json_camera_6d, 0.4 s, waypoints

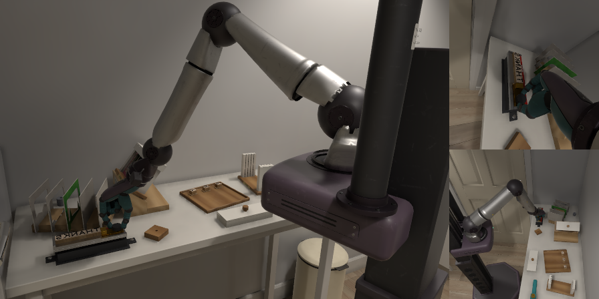R -293 203 911, -3 96 28, -100 -4 3, 10, tips 12 29 124, 15 64 125, 6 45 63, -10 42 56, -22 42 51. Base. Camera 533, 4 -96 -29
{"arm": {"position": [-0.293, 0.203, 0.911], "rotation": [-0.040, 0.275, -0.961, -0.999, -0.042, 0.030], "gripper": 0.010, "thumb": [0.012, 0.029, 0.124], "index": [0.015, 0.064, 0.125], "middle": [0.006, 0.045, 0.063], "ring": [-0.010, 0.042, 0.056], "little": [-0.022, 0.042, 0.051]}, "base": [0.000, 0.000, 0.000]}

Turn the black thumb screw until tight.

{"arm": {"position": [-0.293, 0.202, 0.913], "rotation": [-0.637, 0.204, -0.744, -0.770, -0.211, 0.602], "gripper": 0.000, "thumb": [0.018, 0.043, 0.121], "index": [0.018, 0.049, 0.121], "middle": [0.006, 0.045, 0.063], "ring": [-0.011, 0.043, 0.056], "little": [-0.021, 0.041, 0.051]}, "base": [0.000, 0.000, 0.000]}
